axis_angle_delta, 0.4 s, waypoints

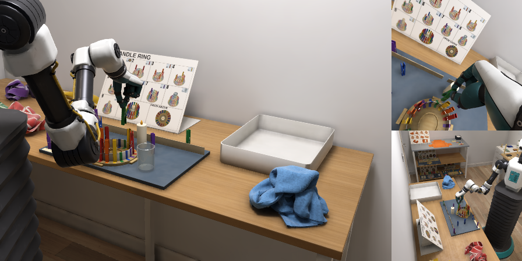R 485 -324 181, 12 8 -99, 82 -56 5, 0, tips 16 40 123, 18 56 125, 6 46 63, -10 43 56, -22 42 51. Base. Camera -810 -501 586, 93 -4 -36, -3 -100 3

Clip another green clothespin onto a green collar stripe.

position: 0.0 0.0 -3.5; rotation: -0.22 0.05 -0.97 6.3; gripper: 0.0; thumb: 0.2 1.3 -0.5; index: 0.1 -1.4 -0.6; middle: 0.0 0.0 0.0; ring: 0.0 0.1 0.0; little: 0.1 -0.2 0.1
base: 0.0 0.0 0.0
